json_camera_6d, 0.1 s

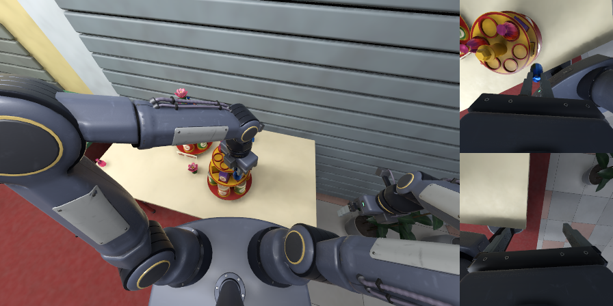R 439 209 552, 0 56 83, 100 6 -4, 110. L 27 56 553, 1 55 83, 67 62 -42, 14. Base. Head 0 56. Camera 795, 0 -56 -83
{"right": {"position": [0.439, 0.209, 0.552], "rotation": [0.071, -0.827, 0.558, 0.997, 0.060, -0.039], "gripper": 0.110}, "left": {"position": [0.027, 0.056, 0.553], "rotation": [0.746, -0.561, 0.359, 0.666, 0.617, -0.419], "gripper": 0.014}, "base": [0.000, 0.000, 0.000], "head": [0.000, 0.979]}

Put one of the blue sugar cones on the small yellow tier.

{"right": {"position": [0.438, 0.209, 0.551], "rotation": [0.071, -0.827, 0.558, 0.997, 0.059, -0.040], "gripper": 0.110}, "left": {"position": [-0.013, 0.027, 0.546], "rotation": [0.761, -0.541, 0.359, 0.649, 0.629, -0.429], "gripper": 0.012}, "base": [0.000, 0.000, 0.000], "head": [-0.001, 0.978]}
